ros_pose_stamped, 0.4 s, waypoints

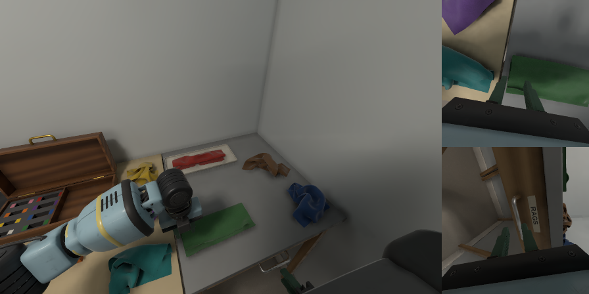R 257 -273 742, 88 5 -47, 47 1 88, 26. L 431 6 876, 0 1 -100, 9 -100 -1, 36. Base. Head -17 37. Camera 159 -26 1397, 76 -24 -60, -30 -96 0
right_pose: {position: {x: 0.2570, y: -0.2733, z: 0.7419}, orientation: {x: 0.596, y: 0.617, z: 0.376, w: 0.349}}
right_gripper: {position: 0.0259}
left_pose: {position: {x: 0.4314, y: 0.0063, z: 0.8761}, orientation: {x: -0.999, y: -0.047, z: 0.001, w: 0.004}}
left_gripper: {position: 0.0355}
base: {forward: 0.0000, left: 0.0000, turn_left: 0.000}
head: {pan: -0.300, tilt: 0.650}

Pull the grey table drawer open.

right_pose: {position: {x: 0.2636, y: -0.2720, z: 0.7423}, orientation: {x: 0.595, y: 0.619, z: 0.372, w: 0.351}}
right_gripper: {position: 0.0328}
left_pose: {position: {x: 0.4313, y: 0.0065, z: 0.8760}, orientation: {x: -0.999, y: -0.046, z: 0.000, w: 0.004}}
